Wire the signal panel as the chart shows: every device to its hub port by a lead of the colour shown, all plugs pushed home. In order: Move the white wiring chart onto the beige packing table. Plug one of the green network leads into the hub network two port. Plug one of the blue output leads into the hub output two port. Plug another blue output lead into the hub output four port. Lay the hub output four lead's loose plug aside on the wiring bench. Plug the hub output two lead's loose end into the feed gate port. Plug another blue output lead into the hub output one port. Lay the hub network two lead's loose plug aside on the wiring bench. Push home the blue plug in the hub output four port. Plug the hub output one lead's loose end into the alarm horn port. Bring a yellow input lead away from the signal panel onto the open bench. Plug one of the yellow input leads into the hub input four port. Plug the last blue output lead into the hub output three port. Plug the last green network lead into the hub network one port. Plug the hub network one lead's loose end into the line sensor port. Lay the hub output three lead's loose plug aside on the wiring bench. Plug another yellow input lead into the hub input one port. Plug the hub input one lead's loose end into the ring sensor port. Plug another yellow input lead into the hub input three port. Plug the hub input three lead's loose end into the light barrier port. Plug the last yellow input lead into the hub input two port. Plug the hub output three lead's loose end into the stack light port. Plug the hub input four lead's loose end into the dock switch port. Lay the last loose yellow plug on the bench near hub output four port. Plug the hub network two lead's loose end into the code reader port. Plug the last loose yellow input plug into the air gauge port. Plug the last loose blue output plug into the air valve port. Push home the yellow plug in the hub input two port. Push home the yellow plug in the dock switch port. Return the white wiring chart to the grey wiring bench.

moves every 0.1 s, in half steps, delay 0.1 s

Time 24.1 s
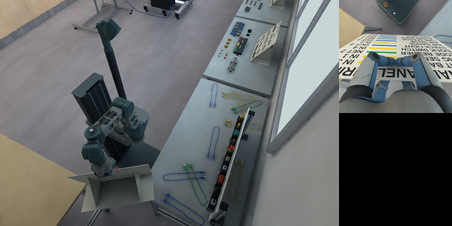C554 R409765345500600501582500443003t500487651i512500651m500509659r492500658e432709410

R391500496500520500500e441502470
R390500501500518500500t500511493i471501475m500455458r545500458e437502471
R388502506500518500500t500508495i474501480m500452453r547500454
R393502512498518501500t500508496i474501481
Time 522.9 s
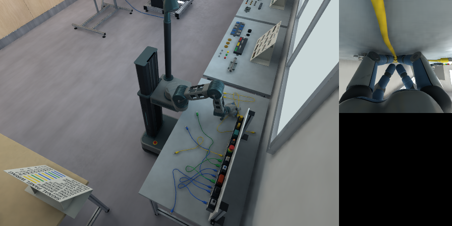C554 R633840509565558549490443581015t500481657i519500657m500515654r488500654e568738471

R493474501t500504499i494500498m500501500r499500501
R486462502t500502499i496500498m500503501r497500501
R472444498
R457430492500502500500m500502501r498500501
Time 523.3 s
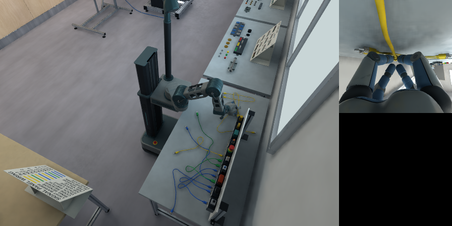C554 R631835509565559549490443582016t500480657i519500657m500515655r487500654e565734472

R440424486t500503499
R430424484
R424426478i495500498m500499500r501500500e378450505
R421426475t500504499i494500498e363460507
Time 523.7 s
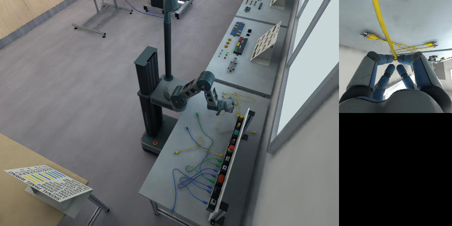C554 R619820507566559547491443582018t500480657i519500657m500517655r485500655e547720474

R417426473i493500497m500497499r502500499e361468510
R418428471t500505498r503500499e369474514
R420428472502496501500r502500499e380478517
R419428470502494501500i493500497
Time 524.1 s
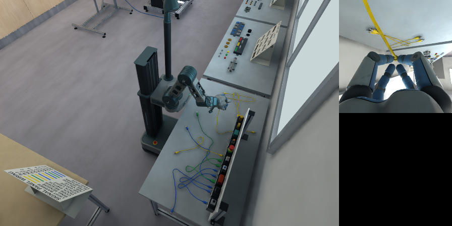C554 R602804501566559547492443582016t500480657i519500657m500515655r487500655e518713477

R421430466501494498500
R420432463501494498500
R419436461503496499500
R419438456503498499500
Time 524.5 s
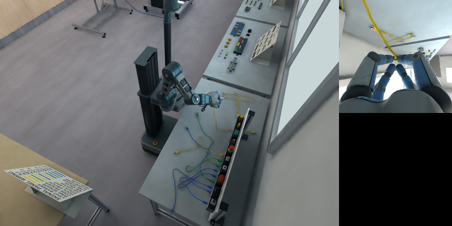C554 R585789494565558549489443582015t500481657i519500657m500515655r488500654e496709482

R420444450503504499500
R419450443504508497500
R421458435504514497500
R424470427504518497500
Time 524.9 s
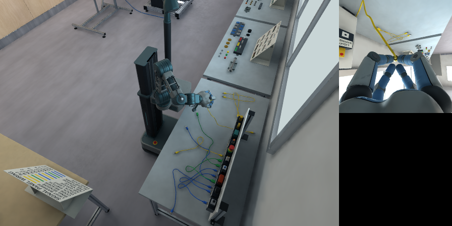C554 R567777484567556548491442581015t500481657i519500657m500514655r488500654e483708488

R431490418502522496500
R440508409503524495500
R453524404503530493500
R466538406503534493500
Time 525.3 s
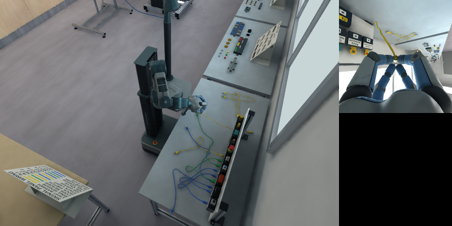C554 R553774466576553537502441581015t500481657i519500657m500514655r488500654e476709487

R478548407503536493500t500502500i497500499m500499500r501500500
R488554405503536495500t500498502i504500503m500503503r495500503
R497556405501536494500t500498501i502500501m500501501r498500501
R505556407499536493500t500498501i504500502m500502502r495500502
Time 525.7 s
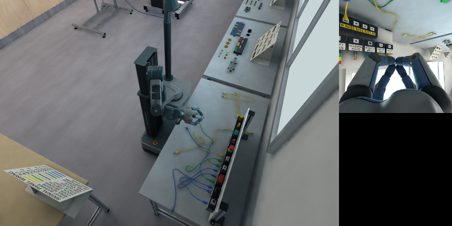C554 R548783446586548518519438576011t500485656i513500655m500515655r488500655e473712477

R516556408500536491500t500499501i502500501r497500502
R522554409500534491500
R529554409500536491500i501500501r499500501
R536554413498536490500e523542440
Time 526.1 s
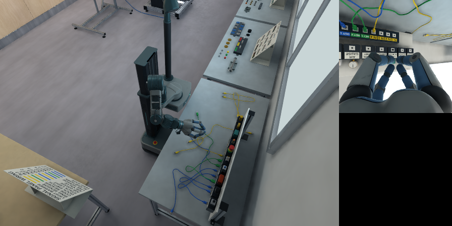C554 R550795425590542497533436569015t500483657i516500657m500517657r483500657e474718463

R539548425495532491500
R524528460
hold
R500498500500502500500
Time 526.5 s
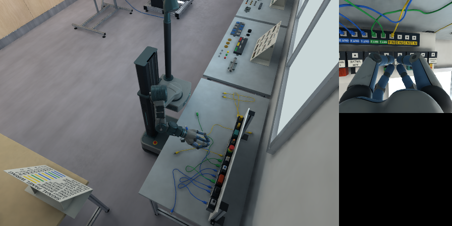C554 R557804410590537479542435563015t500483658i517500657m500517657r483500658e479725452

hold
R500500500500502500500
R502500501
hold
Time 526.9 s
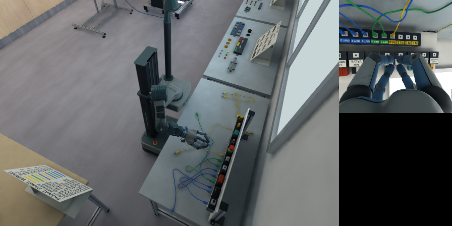C554 R557804410590537478542435563015t500483658i517500657m500517657r483500658e479725452

R500500500
hold
hold
hold
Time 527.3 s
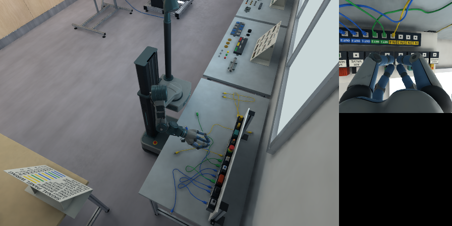C554 R557804410590537477543435563015t500483658i517500657m500517657r483500658e479725452

hold
hold
hold
hold
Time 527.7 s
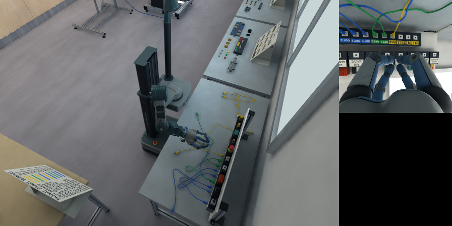C554 R557804410590537477543435563015t500483658i517500657m500517657r483500658e479725452

hold
hold
hold
hold
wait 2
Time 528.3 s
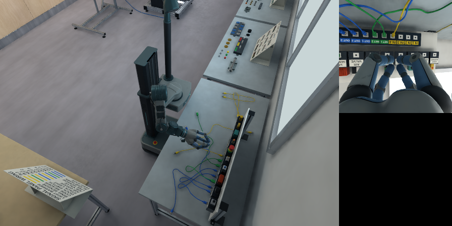C554 R557804410590537477543435563015t500483658i517500657m500517657r483500658e479725452

hold
hold
hold
hold
